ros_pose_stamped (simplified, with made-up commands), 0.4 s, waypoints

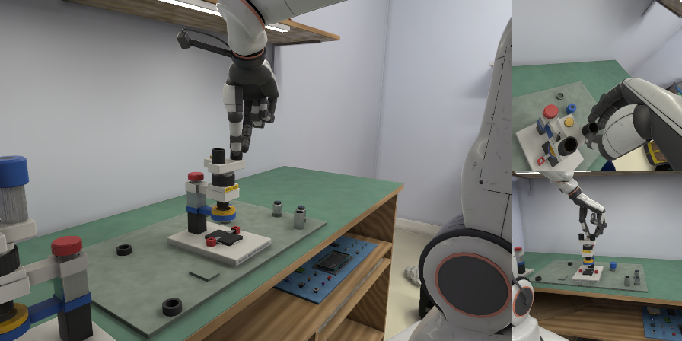R 559 37 248, 7 3 -100, 75 -66 3, 18, tips 22 47 176, 34 88 178, 9 85 178, -14 61 79, -31 59 72. Base. Camera -117 462 359, 80 -56 -21, -57 -82 1
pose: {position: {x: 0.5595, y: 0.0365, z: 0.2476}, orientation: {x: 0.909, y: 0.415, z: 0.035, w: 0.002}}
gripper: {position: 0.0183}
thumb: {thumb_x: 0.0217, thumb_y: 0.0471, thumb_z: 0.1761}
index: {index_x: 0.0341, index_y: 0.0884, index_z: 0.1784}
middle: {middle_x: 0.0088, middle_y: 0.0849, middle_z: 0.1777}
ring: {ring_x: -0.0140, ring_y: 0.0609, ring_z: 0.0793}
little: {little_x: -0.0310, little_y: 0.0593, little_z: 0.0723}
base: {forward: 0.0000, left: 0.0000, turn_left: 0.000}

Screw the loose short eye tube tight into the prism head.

pose: {position: {x: 0.5605, y: 0.0389, z: 0.2469}, orientation: {x: 0.999, y: 0.041, z: 0.030, w: -0.005}}
gripper: {position: 0.0037}
thumb: {thumb_x: 0.0225, thumb_y: 0.0552, thumb_z: 0.1742}
index: {index_x: 0.0324, index_y: 0.0811, index_z: 0.1763}
middle: {middle_x: 0.0087, middle_y: 0.0822, middle_z: 0.1764}
ring: {ring_x: -0.0141, ring_y: 0.0609, ring_z: 0.0793}
little: {little_x: -0.0304, little_y: 0.0592, little_z: 0.0725}
base: {forward: -0.0001, left: 0.0000, turn_left: 0.000}
